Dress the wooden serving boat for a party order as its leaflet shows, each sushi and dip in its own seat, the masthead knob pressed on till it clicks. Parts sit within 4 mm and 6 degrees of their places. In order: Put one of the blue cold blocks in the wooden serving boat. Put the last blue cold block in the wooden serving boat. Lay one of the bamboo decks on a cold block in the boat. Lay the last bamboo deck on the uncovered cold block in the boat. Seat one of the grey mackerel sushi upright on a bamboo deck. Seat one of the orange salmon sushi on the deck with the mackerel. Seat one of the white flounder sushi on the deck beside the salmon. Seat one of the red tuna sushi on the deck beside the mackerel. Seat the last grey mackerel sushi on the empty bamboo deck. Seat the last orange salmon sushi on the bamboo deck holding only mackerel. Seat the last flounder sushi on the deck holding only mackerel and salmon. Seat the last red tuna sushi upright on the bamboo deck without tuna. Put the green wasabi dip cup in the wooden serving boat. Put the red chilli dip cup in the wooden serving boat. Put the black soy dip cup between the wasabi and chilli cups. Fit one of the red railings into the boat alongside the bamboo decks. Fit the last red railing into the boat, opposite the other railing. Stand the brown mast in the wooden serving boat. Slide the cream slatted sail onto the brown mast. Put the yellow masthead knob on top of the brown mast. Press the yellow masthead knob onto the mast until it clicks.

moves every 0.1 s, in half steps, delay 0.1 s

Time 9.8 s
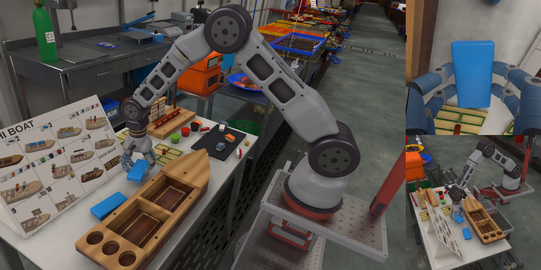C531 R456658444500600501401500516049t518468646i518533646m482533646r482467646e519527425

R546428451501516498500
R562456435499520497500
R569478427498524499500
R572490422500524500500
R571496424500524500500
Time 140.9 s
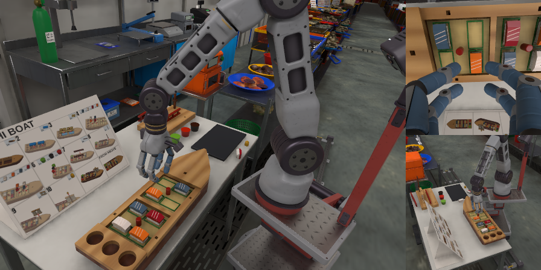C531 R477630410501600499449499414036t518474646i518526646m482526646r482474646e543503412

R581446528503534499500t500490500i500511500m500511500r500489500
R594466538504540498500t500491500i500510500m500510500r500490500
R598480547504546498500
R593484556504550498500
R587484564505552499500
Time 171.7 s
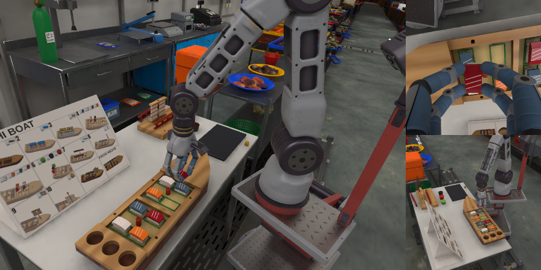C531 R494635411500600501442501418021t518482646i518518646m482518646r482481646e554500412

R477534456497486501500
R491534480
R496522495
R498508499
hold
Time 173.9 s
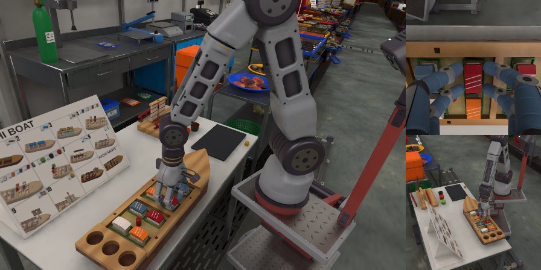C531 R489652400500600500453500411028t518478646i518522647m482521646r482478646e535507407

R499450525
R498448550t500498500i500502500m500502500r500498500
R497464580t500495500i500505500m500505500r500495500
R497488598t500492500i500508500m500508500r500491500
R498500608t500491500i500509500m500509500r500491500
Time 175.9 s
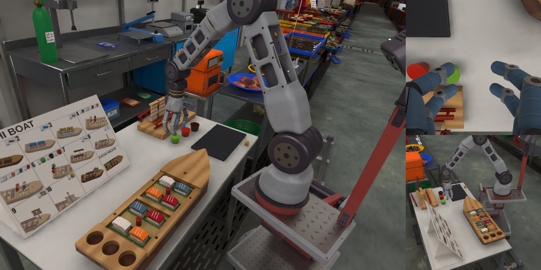C531 R484642498500600500454500411050t518467647i518533647m482533646r482467646e535515452

R497522559
R498530527
R500520507
hold
R500500500
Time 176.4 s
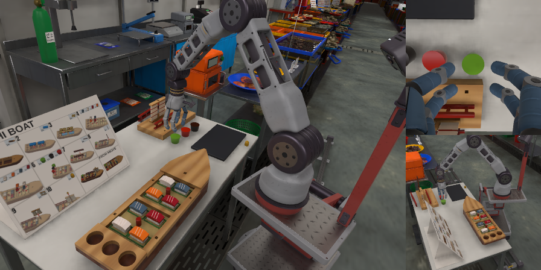C531 R484648512501600500454500411050t518467647i518533647m482533646r482467646e532521461

hold
R498502499
R501512498
R501524498
R501538498
R501548498499500502500
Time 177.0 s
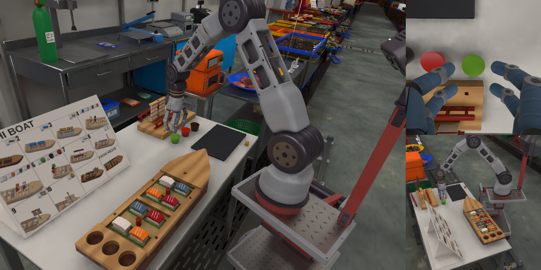C531 R484650512500600500453500411050t518467647i518533647m482533646r482467646e531522462

R501546498
R501538498t500502500i500498500m500498500r500502500
R500530500t500505500i500495500m500495500r500505500
R500524500t500508500i500491500m500492500r500508500
R500514500t500510500i500489500m500490500r500510500
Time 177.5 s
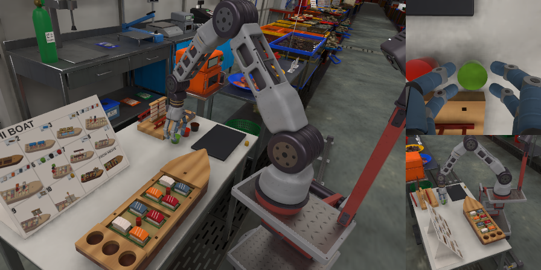C531 R484660511500600500454500411048t518468647i518532647m482532647r482468646e527528466

Rt500501500i500498500m500498500r500502500
Rt500505499i500493498m500492498r500508498
Rt500503500i500497500m500498500r500502500
Rt500505500i500496500m500496500r500504500
R500496500t500501500m500498500r500502500
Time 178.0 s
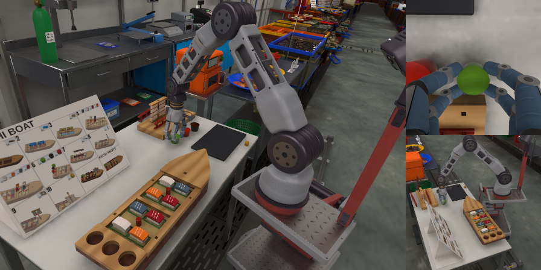C531 R484663511500600500453500411029t518477646i518522646m482522646r482478646e527528467

R500484500t500504498i500492497m500492497r500508497
R498468496
R493458477m500493498r500507498
R486458450
R478466424
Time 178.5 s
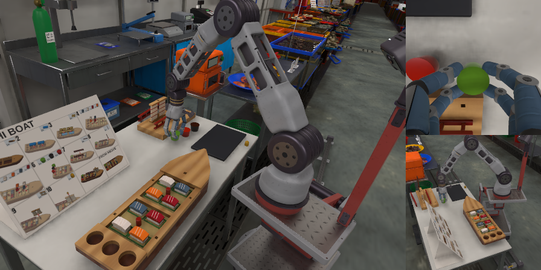C531 R483657510500600500453500411026t518478646i518521646m482521646r482479646e529525464

R472474406
R470478398
R470478398500500500500
R472480399
R470482398
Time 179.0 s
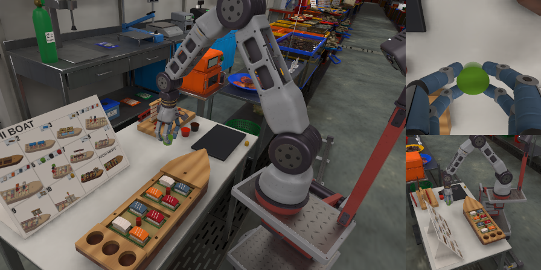C531 R477650488500600500453500411026t518478646i518520646m482521646r482478646e528517448

R470482398
R469482400
R469482400
R470484398
R470486398
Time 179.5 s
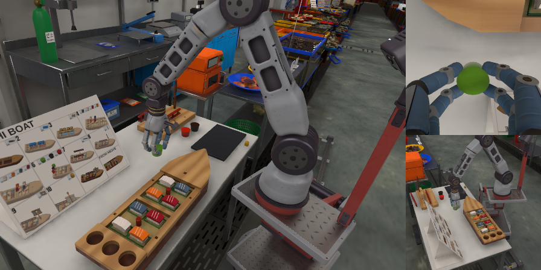C531 R469645458500600501453500412026t518478646i518520646m482521646r482478646e528512433

R470486398
R468486397
R468486397
R469488400
R469490400
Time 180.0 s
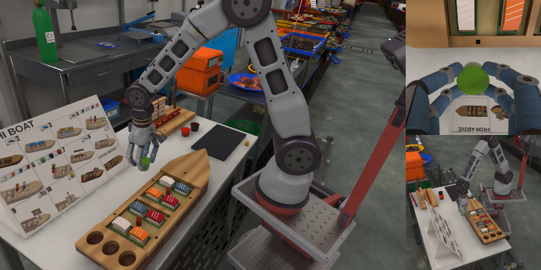C531 R461641430500600501453500411026t518478646i518520646m482521646r482478646e527511420

R468492397
R468490397
R470490398
R470492398
R468494397
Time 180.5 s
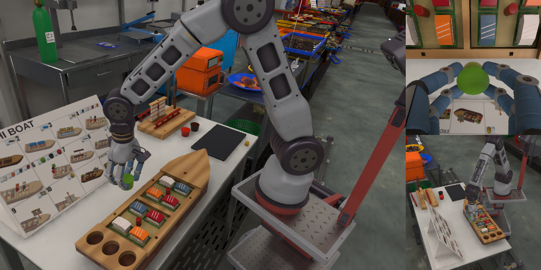C531 R453638402500600500453500412026t518478646i518520646m482521646r482478646e524512408

R468494397
R468494397
R470496398
R471502408
R475508425
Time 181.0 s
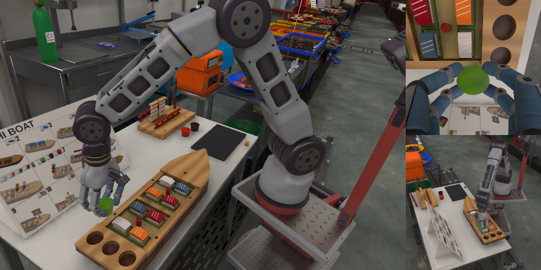C531 R446637374500600500453500412026t518478646i518520646m482521646r482478646e519517395

R486520454
R495526478
R499520495
hold
hold
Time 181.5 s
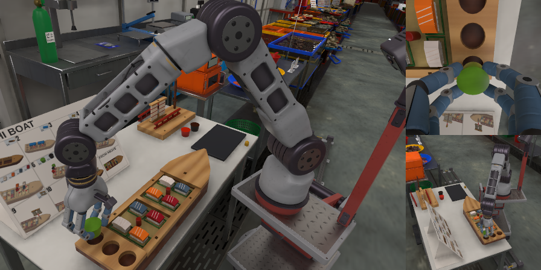C531 R442641363500600500453500411026t519478646i518520646m482521646r482478646e514522389

hold
R503508499
R504518498503500499500
R503526499
R500528500t500503499i500496499m500495499r500505498
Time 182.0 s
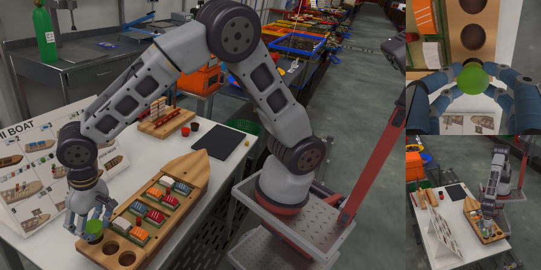C531 R443643363500600500453500411026t519478646i518520646m482521646r482478646e513523388

R500526500t500501500i500499500m500498500r500502500
R500522500t500499500i500501500m500501500r500499500
R500512500
R500504500t500499500m500501500r500499500
Rt500499500i500501500m500501500r500499500
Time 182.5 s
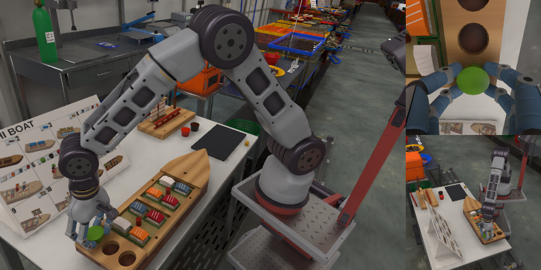C531 R443649363500600501453501411029t519477646i518522646m482522646r482477646e511526387

Rt500497500i500503500m500503500r500497500
Rt500494500i500507500m500506500r500494500
Rm500506500
hold
R500496500
R500482500i500501500
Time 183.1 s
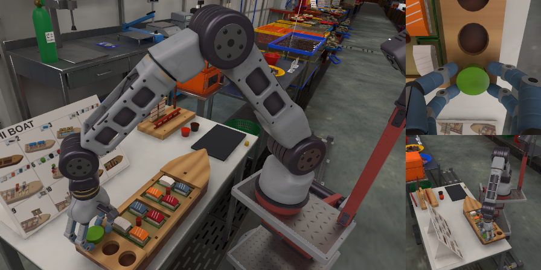C531 R443649363500600501453501411042t519471646i518528646m482529646r482471646e511526387

R501466505m500501500
R508452526500496500500
R517448550500494500500t500498500i500503500m500503500r500497500
R525464578500490500500t500496500i500504500m500503500r500496500
R533488597500486500500
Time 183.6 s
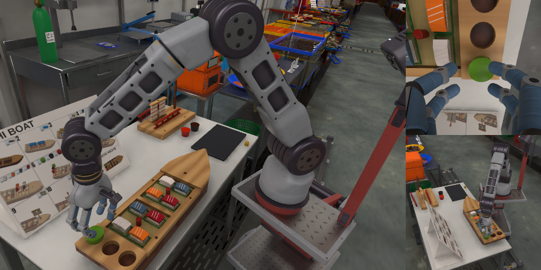C531 R444640368499600501456500410044t519470646i518530646m482530646r482470646e516520392

R537502606500486500500
R538502604501486498500i500501501
R535502605501486498500
R535502605500486500500
R535502605500486500500
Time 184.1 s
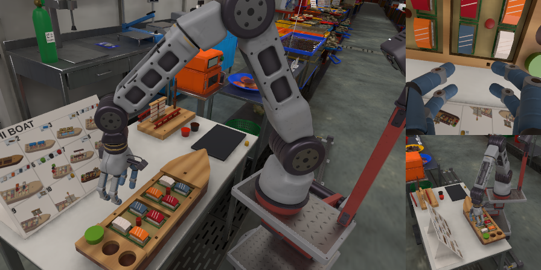C531 R453639396500600500467500405051t519467646i518534647m482532646r482467646e523513405

R536504603501486498500
R535502605501486498500
R535502605501484498500
R537502606500484500500
R535502605502486501500
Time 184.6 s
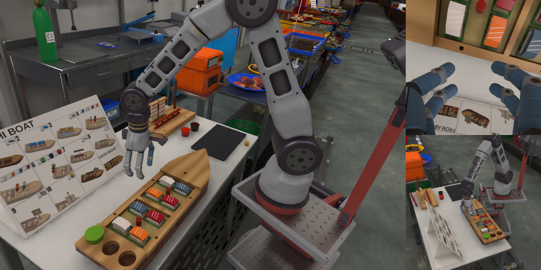C531 R462640424500600500481500402051t519467646i518533647m482532646r482467646e529510418

R536502603503486499500
R536504603501486498500
R535504605501486498500
R535502605501486498500
R535502605500486500500
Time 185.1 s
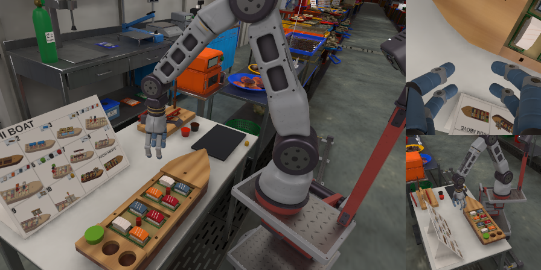C531 R471640453500600500494500400051t519467646i518533647m482532646r482467646e532509430

R535502605502486501500
R535504605503486499500
R535502605501486498500
R535502605500486500500
R535502605502486501500
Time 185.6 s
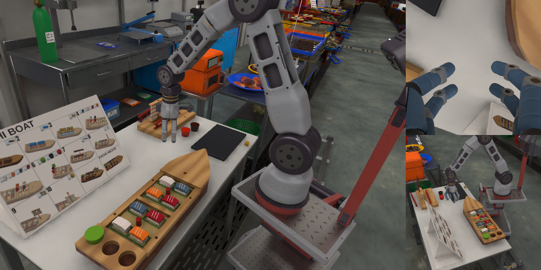C531 R480641481500600500508500400051t519467646i518533647m482532646r482467646e535511443

R535504605503486499500
R535504605501486498500
R535502605500486500500
R533504604500486500500
R532508598503486499500
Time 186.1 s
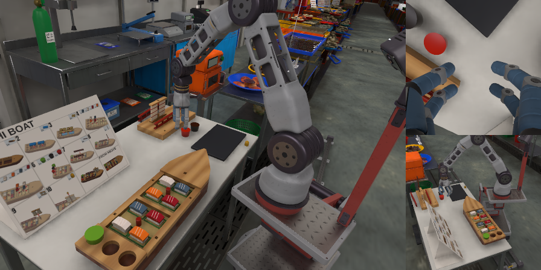C531 R489642507500600499519499402051t519467646i518533647m482532646r482467646e537516458

R529512587503488499500
R520520556500492500500
R508530526500496500500
R500522507
hold
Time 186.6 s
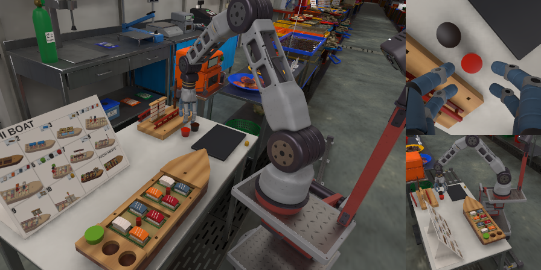C531 R495645528500600499529499404051t519467646i518533647m482532646r482467646e538523469

hold
R500500500
R500502500
R500512500
R500524500
